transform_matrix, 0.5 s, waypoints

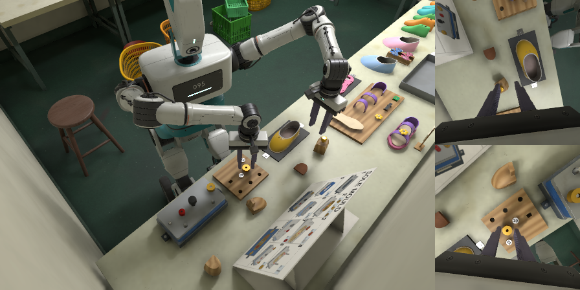R 428 42 50, 0 0 -100, -49 -87 0, 36. L 460 330 133, 0 1 -100, -99 -10 0, 40. Base. Camera 954 -328 954, -57 28 -77, 48 88 -4
right matrix: 0.871 -0.491 0.000 0.428 -0.491 -0.871 0.000 0.042 0.000 -0.001 -1.000 0.050; gripper: 0.036
left matrix: 0.102 -0.995 0.002 0.460 -0.995 -0.102 0.005 0.330 -0.005 -0.003 -1.000 0.133; gripper: 0.040
base: 0.000 0.000 0.000

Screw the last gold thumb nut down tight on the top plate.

right matrix: 0.871 -0.491 0.000 0.428 -0.491 -0.871 0.001 0.042 0.000 -0.001 -1.000 0.031
